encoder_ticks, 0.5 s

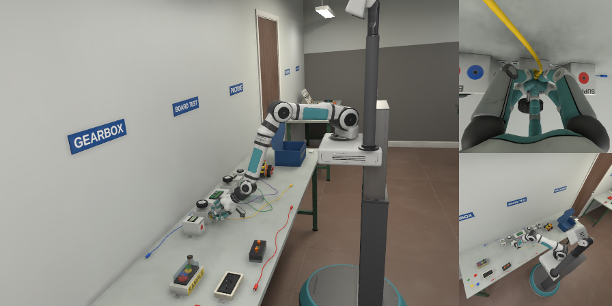R joints -36 72 87 42 -33 -57, 684 336 50, 76 10 -64, 41 69 60, 5, tips 0 -16 145, 15 1 144, 4 5 141, -6 6 142, -4 -5 140. Torso joints 833. Base. Camera -27 1761 843, 37 -89 -28, -93 -36 -8
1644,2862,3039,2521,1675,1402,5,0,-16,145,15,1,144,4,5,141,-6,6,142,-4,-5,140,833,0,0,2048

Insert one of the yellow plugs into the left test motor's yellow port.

1643,2864,3037,2522,1672,1402,9,0,-18,145,17,0,144,5,7,142,-7,7,142,-6,-5,140,833,0,0,2048
